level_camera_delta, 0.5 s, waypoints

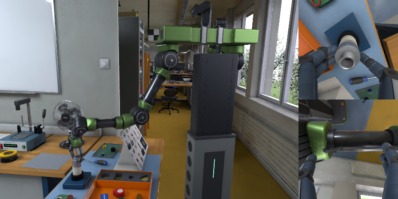R 537 -68 1495, 0 100 0, -18 0 98, 126, tips 0 -75 145, 12 74 147, -12 74 147. L -426 568 1099, 1 100 -1, -77 2 64, 41, tips 0 29 145, 12 -29 146, -12 -28 146. Base. Camera 1558, 0 18 98, 100 -1 0

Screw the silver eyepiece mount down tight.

R501500500t500501500 L501499501502639500485t500490498i500507499m500507499 B500500500
